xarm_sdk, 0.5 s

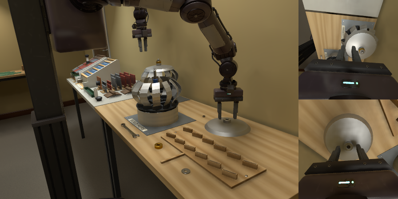R 576 -250 812, 0 0 -100, -81 58 0, 52. L 496 358 1088, 0 0 -100, 100 0 0, 22. Base. Camera -114 -897 1183, 42 86 -29, 88 -46 -8
right.set_servo_cartesian([575.9, -250.0, 812.1, 179.7, 0.1, -125.5])
right.set_gripper_position(401)
left.set_servo_cartesian([495.6, 358.0, 1088.4, -179.7, 0.2, 89.8])
left.set_gripper_position(166)
base.move(0.0, 0.0, 0.0)

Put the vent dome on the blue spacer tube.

right.set_servo_cartesian([575.4, -249.3, 798.2, 179.8, 0.1, -125.5])
right.set_gripper_position(153)
left.set_servo_cartesian([495.9, 358.0, 1088.3, -179.7, 0.2, 89.8])
base.move(0.1, 0.0, 0.0)
